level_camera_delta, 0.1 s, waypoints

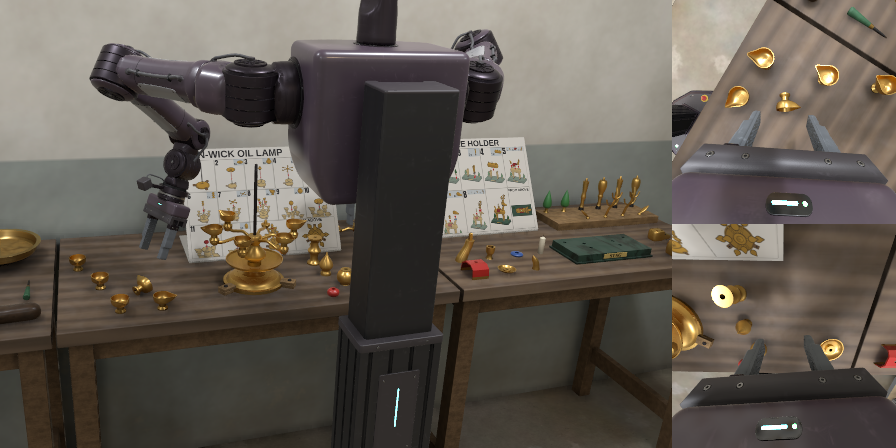R 103 615 1693, 0 100 0, 90 0 43, 56. L -386 651 1504, -28 92 -28, -71 0 70, 67. Base. Camera 1536, 2 35 94, 100 -6 0

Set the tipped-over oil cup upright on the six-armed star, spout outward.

R500501500500501500500 L482521495495489505507 B500500500
